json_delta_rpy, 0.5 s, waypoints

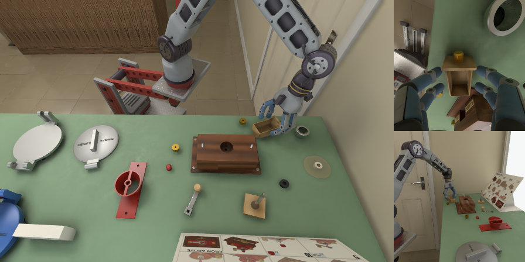R 845 -208 43, -19 -19 -96, 72 -70 0, 63, tips 18 -40 146, 18 39 147, -18 39 147, -18 -39 147. Camera 808 -699 593, -29 50 -81, 89 45 -4

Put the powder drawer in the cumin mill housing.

{"arm": {"position": {"x": -1.4, "y": -0.8, "z": -13.0}, "rotation": {"roll": 0.0, "pitch": -0.2, "yaw": 0.0}, "grip": 0.52, "thumb": {"thumb_x": 0.0, "thumb_y": -0.6, "thumb_z": 0.0}, "index": {"index_x": 0.0, "index_y": 1.3, "index_z": 0.0}, "middle": {"middle_x": 0.0, "middle_y": 2.3, "middle_z": 0.0}, "ring": {"ring_x": 0.0, "ring_y": -1.5, "ring_z": 0.0}}}
